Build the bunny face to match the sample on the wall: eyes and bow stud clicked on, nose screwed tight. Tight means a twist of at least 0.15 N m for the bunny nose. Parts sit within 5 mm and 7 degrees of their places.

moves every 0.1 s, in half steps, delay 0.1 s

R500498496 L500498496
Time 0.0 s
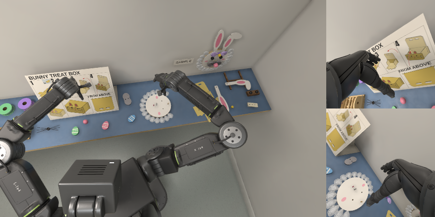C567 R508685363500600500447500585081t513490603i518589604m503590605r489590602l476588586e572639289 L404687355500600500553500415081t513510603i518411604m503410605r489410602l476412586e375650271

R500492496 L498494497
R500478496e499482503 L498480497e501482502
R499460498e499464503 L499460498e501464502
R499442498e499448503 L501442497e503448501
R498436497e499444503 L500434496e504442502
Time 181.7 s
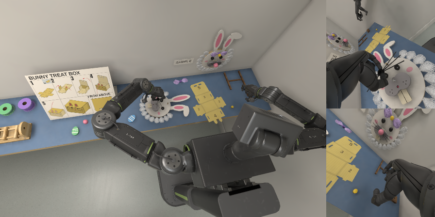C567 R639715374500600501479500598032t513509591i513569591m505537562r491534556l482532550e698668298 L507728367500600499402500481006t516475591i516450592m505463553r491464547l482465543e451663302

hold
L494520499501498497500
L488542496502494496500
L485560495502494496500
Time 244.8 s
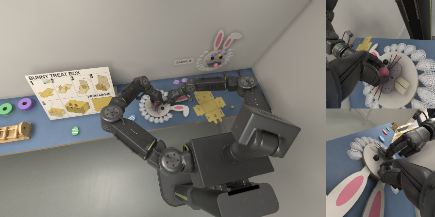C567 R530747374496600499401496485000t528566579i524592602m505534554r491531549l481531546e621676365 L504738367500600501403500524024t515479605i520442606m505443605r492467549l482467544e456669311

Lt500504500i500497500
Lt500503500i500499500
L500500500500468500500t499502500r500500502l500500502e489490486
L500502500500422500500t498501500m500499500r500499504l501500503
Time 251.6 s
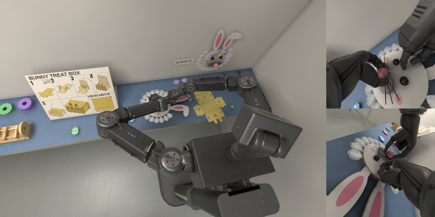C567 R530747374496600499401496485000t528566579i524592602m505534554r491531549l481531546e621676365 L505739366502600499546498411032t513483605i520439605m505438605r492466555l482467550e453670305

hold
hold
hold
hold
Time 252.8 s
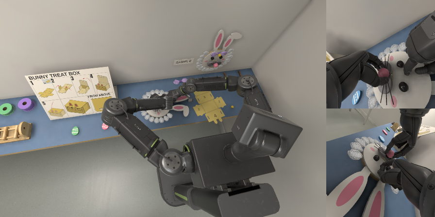C567 R530747374496600499401496485000t528566579i524592602m505534554r491531549l481531546e621676365 L504738367499600499558500419024t513480604i520444605m505443605r492466555l482467550e459660315

L502500499499628498500t501482496i499505499m500508498r500500497l501500498e435512406
Ri498486503 L499498498499644498500t501479494i499508498m500510497e435512399
L496498498501648497500i499508498m499511496l501500498e455496420
L499498498501644497500t499482494r500500498l500500498e478468457
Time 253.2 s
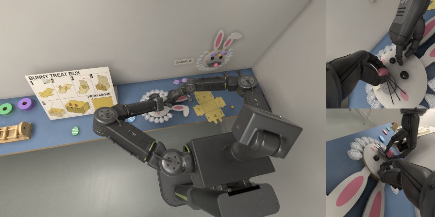C567 R530747374497600499401496485000t528566579i524592602m505534554r491531549l481531546e621676365 L505739366499600497502497400019t515476604i520445605m505444605r492466553l482467548e452660305

Ri498485504 L500498500502628496500r500500498
Ri498485504 L498496504504606495500r500500498l500500498e509454511
L495496508505588497500e505494508
L497496507505582497500m501512496r500500498l500499498e496540498
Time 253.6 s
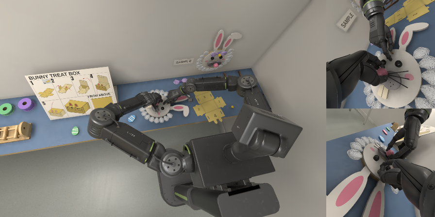C567 R530747374496600499401496485000t528566579i524592601m505534554r491531549l481531546e621675365 L505739366498600497438497421018t514475604i520446605m504443605r492467551l482467546e451654301

L499498506501598497500
L499496503500620496500t496483494r500499498l500499498
L500496504499640494500
Ri499484505 L502496503497648492500t495486496i499507498m500510497
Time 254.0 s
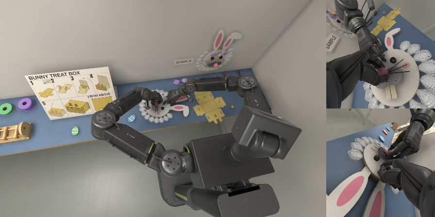C567 R530747373496600499401496485000t528566579i523593601m505534554r491531549l481531546e621676365 L504739366496600499407496463018t516475604i520445605m505444605r492466549l482466544e451661302

L504496502497618492500t498494499i499503499m500504499
L504496502499574494500t501500500i500499500m500500499r500501501l500500501
Ri499485504 Lt501501500m500499500
Ri499486504 Lt500501500i500498500m500498500
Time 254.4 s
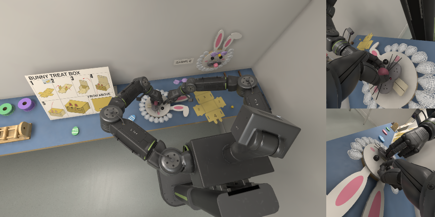C567 R530747374496600499401496485000t528566579i524592602m505534554r491531549l481531546e621676365 L504739367500600499403500522022t518478605i520444605m505443605r492466549l482466544e456669311

L502498499t499501499i500498500m500497500
Lt498504500i500495500m500495500
Ri499487503 Lt496504500r500500502l501501502
L502500499501498502500t495504500m500498500l500501503
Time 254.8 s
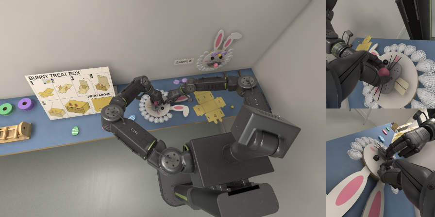C567 R530747374496600499401496485000t528566579i524592602m505534554r491531549l481531546e621676365 L504738367500600499403500524028t517480604i520440605m505440605r492467549l482466545e457669312

L502500499501464502500r500499504l500500503e486488481
Ri498486503 L502500499501418502500t498501500l500500502
L499500498501378502500r500499503
L499498498501358502500r500500502l500500501e456454433
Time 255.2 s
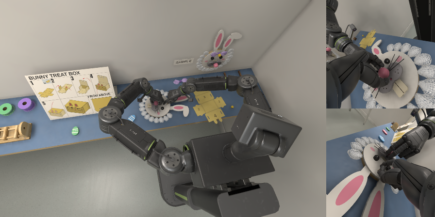C567 R530747374496600499401496485000t528566579i524592602m505534554r491531549l481531546e621676365 L504739367498600499400498501033t513483605i520438605m505438605r492466553l482466548e455667309

L501496497502362499500l500500501
Ri499486504 L506494499505376497500e483450466
L510496496504390495500r500500501l501501502e482488467
Re487500501 L510496496504390495500e483536466
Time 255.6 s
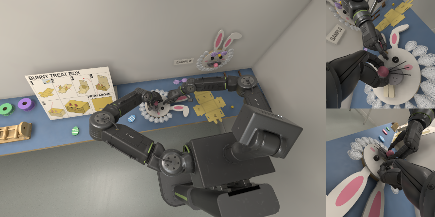C567 R530747374496600499401496485000t528566579i524592602m505534554r491531549l481531546e620675364 L503739367496600498424496435033t513483605i520438605m505438605r492466555l482466549e450660300

L506496499503380498500e489568471
Re490504499 L500496504507364500500e501564497
L498494508508352502500
L498492508510350501500e536536562
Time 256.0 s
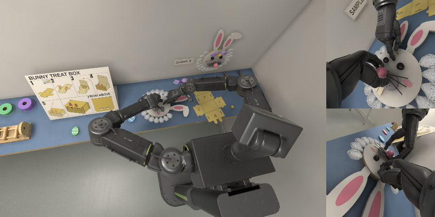C567 R530747374496600499401496485000t528566579i524592602m505534554r491531549l481531546e621676364 L504739366499600496487496401033t513483605i520438605m505438605r492466556l482467550e449668297

L503494505508354502500e552510590
L504496502507370503500e568456613
L501496502505408504500e559440595
hold
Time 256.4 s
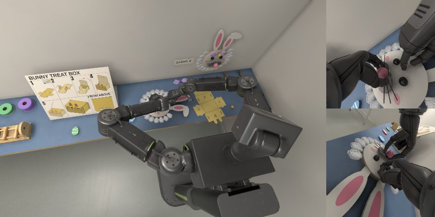C567 R530747374496600499401496485000t528566579i524592602m505534554r491531549l481531546e621676364 L505739366501600499550498413033t513483605i520438605m505438605r492466556l482467550e454669307

hold
hold
hold
hold
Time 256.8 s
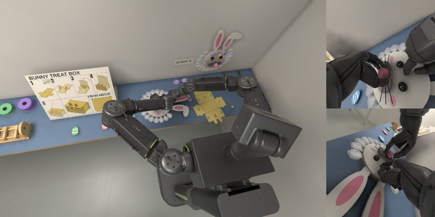C567 R530747374496600499401496485000t528566579i524592602m505534554r491531549l481531546e621676364 L504738367500600500562500422033t513483605i520438605m505438605r492466556l482467550e459663314

L500500500t500496500i500503500m500504500e503494505
L498502501t500494500i500505500m500505500e506488506
Lm500505500
Lt500495500i500505500m500505500
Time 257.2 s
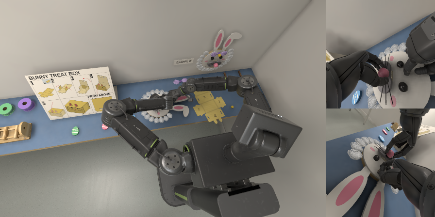C567 R530747374496600499401496485000t528566579i524592602m505534554r491531549l481531546e621676364 L504738367499600500562500422025t513480605i520442605m505443605r492466556l482467550e459662315

Lt500500499i500505500m500505500
L500500500500506500500i500505500m500501500
L500500500499544498500t500495499i499501500m500502499
L502500499499590498500t501487498i499503499m500505498r500500498l500500498
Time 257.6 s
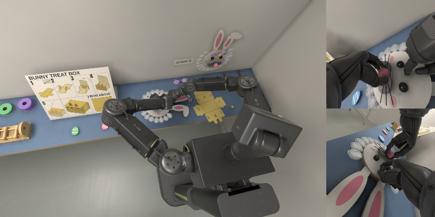C567 R530747374496600499401496485000t528566579i524592602m505534554r491531549l481531546e621676364 L504739367499600500561500421023t513480604i521446606m505445606r492466556l482467550e459661315

L501498497499626498500t501480495i498507498m500509497e441500412
L500498496499644498500t501478493i499509497m500509496r500500497e440502403
Ri499485503 L498500497499648498500m500510496l501500498
L501500497501644497500i499510497m500511496r500500498
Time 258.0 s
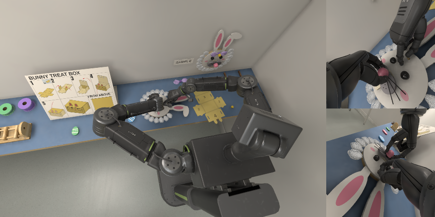C567 R530747374496600499401496485000t528566579i524592602m505534554r491531549l481531546e621676364 L504739366499600497492497400019t514476604i520445605m505444605r492466553l482467548e450661302

L499498498502626496500t500482494r500500498l501500498e504436500
L498496501504604495500r500500498l500500498e516444518
L498496504505586497500m499513495r500500498l500500498
Ri497485504 L499496506505576497500e497530499
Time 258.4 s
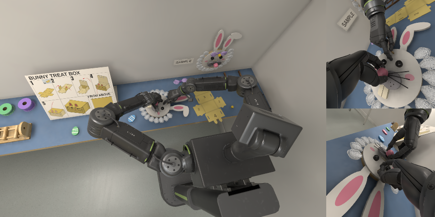C567 R530747374496600499401496485000t528566579i525592601m505534554r491531549l481531546e621676364 L504739366499600498435497424019t513476604i521445605m505444606r492466551l483467546e451653302

L499498506502586499500r500500498l500500498e490574495
Ri498484504 L499498503501610497500
L498496501500634496500
Ri499484504 L501496502499648494500t497482494m500511496r499499498l500499499e544554571
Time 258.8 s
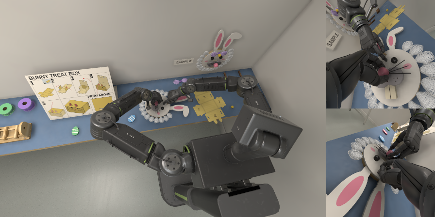C567 R530747373497600499401497485000t528566579i523592602m505534554r491531549l481531546e621676364 L504739367497600499409496458019t515476604i521445606m505445605r492466549l482467544e450661301

L503496501497630492500t498491497i499506498m500506498r500500499
L503496501499588494500t500501500i500501500m500501500r500500501l500500501
Li500499500m500499500l500501501
Lt500501500i500498500m500498500r500500501
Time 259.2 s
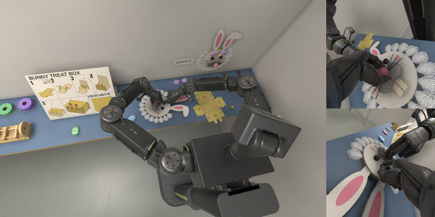C567 R530747374496600499401496485000t528566579i524592602m505534554r491531549l481531546e621676365 L504739367499600499402499519021t516478604i521444606m505444606r492466549l482467544e456668310

Lt499501500i500498500m500498500
Lt499502500i500498500m500498500
Ri499484504 Lt498505500i500495500m500496500r500500502l500500501
Lt498505500i499496500l500500503
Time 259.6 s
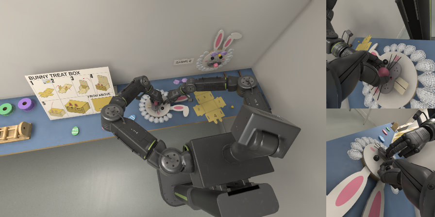C567 R530747374496600499401496485000t528566579i524592602m505534554r491531549l481531546e621676365 L504738367499600500403500524027t515480604i521441606m505441606r492466550l482467545e457668312

L502500499500474500500t498503500r500499504
L500500500500430500500r500500503e471490457
Ri498484505 L499500498501388502500r500500504l500499502
L499500498501362502500m501500499r499500502l500500502e455458431
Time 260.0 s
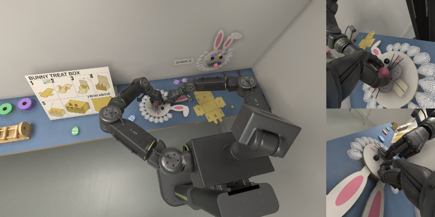C567 R530747374496600499401496485000t528566579i525592602m505534554r491531549l481531546e621676365 L504739367499600499400499505033t513483604i520438606m505438606r492466553l482467547e455668310

L501498497503360501500l500500502
L503496498503374498500t499500500r500500501
Ri498483504 L508494497504392495500e489470474
L510496496504400495500e483520468
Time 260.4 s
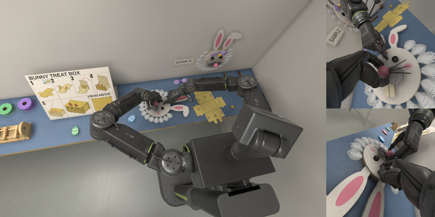C567 R530747374496600499401496485000t528566579i524592603m505534554r491531549l481531546e621676364 L503739367497600498426496433033t513484604i520438606m506439605r492466555l482467550e450658300

Re493502500 L510498496502390496500e484556467
L504496502504374500500
Ri499483503 L500494507507358500500
L498492508508350502500e527544547
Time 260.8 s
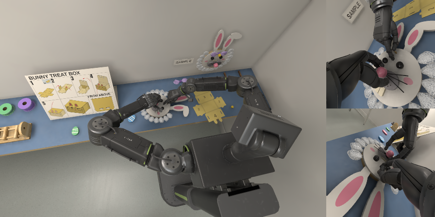C567 R530747374496600499401496485000t528566579i524591603m505534554r491531549l481531546e621676364 L504739366499600496469496405033t512484604i520438606m506438605r492466556l482467550e448664296

Ri499484503 L500494507508354502500e540526572
Ri499487503 L503496505507362503500e561492601
L502498503505390504500e567456604
L501496502503428505500
